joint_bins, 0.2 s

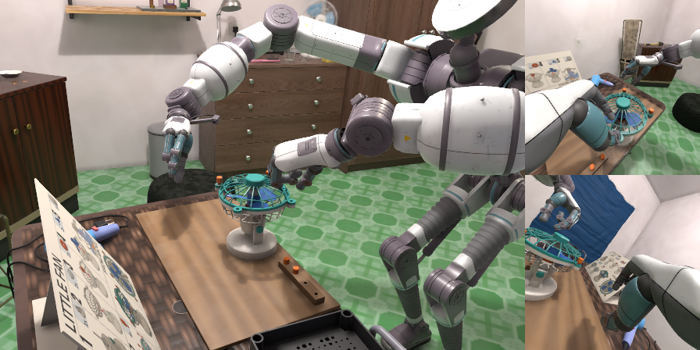R joints 146 40 -139 76 35 36 66, 935 -174 872, 28 49 -82, 41 71 57, 38, tips 21 18 153, 21 98 154, 9 54 93. L joints 142 54 -107 105 110 -36 29, 763 95 933, -21 -48 -85, -91 42 -1, 12, tips 21 -35 153, 23 -82 155, 9 -52 89. Torso joints 280. Base. Camera 1246 836 1338, -45 -80 -40, -88 47 5

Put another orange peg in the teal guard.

128 128 128 128 128 128 128 82 128 128 128 128 128 128 128 128 128 126 139 112 135 94 147 164 29 128 129 129 128 128 128 127 127 128 128 128 128 128
